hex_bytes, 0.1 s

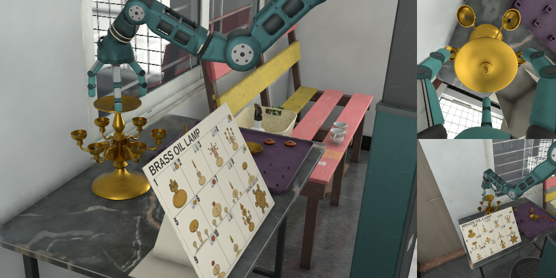R -224 454 1313, 0 100 0, 94 0 -35, 134, tips 0 -76 152, 65 38 153, -65 38 153. Base. Camera 718, 1 40 92, 100 -3 0

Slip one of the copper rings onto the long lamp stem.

81E8277C38207E78711DF80083C8047DE7F280181C7FB800800800800
